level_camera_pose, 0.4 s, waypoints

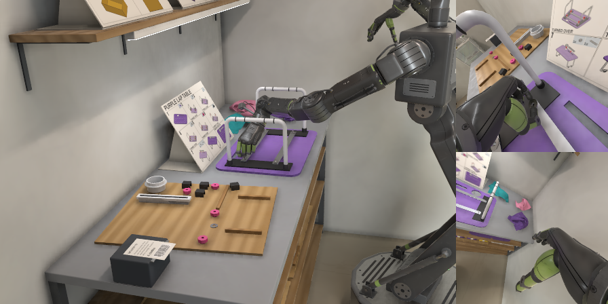R 668 332 2127, 1 100 0, -77 1 64, 96, tips 15 -12 123, 21 106 124, 4 106 125, -13 107 122, -28 104 102. L 30 707 1748, -14 99 7, 55 2 83, 9, tips 18 -30 107, 18 -62 108, 7 -45 64, -10 -42 57, -21 -41 53. Base. Camera 742, -2 36 93, 100 5 0
R667583782501600500423501564096t500500500i500500500m500500500r500500500l500500500 L508677687486599507555502583009t500500500i500500500m500500500r500500500l500500500 B500500500

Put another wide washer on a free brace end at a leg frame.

L508679687486599507555502583000t501496498i501505498
